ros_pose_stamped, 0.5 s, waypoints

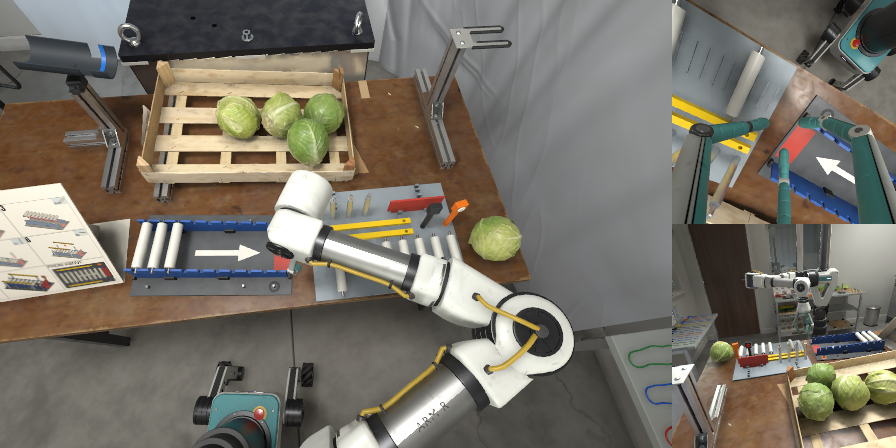R 484 -201 106, -1 6 -100, -13 99 6, 47, tips 0 -30 199, 26 15 200, -26 15 200. Base. Camera 227 -263 868, 41 -2 -91, 3 -100 3
pose: {position: {x: 0.4841, y: -0.2008, z: 0.1055}, orientation: {x: 0.063, y: -0.998, z: -0.031, w: 0.002}}
gripper: {position: 0.0472}
thumb: {thumb_x: 0.0000, thumb_y: -0.0298, thumb_z: 0.1991}
index: {index_x: 0.0260, index_y: 0.0152, index_z: 0.1999}
middle: {middle_x: -0.0260, middle_y: 0.0150, middle_z: 0.1998}
base: {forward: 0.0000, left: 0.0000, turn_left: 0.000}

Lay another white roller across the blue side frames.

pose: {position: {x: 0.4763, y: -0.2850, z: 0.0595}, orientation: {x: 0.073, y: -0.997, z: -0.002, w: 0.001}}
gripper: {position: 0.0470}
thumb: {thumb_x: 0.0000, thumb_y: -0.0299, thumb_z: 0.1990}
index: {index_x: 0.0259, index_y: 0.0150, index_z: 0.1999}
middle: {middle_x: -0.0260, middle_y: 0.0148, middle_z: 0.1999}
base: {forward: 0.0000, left: -0.0003, turn_left: 0.000}
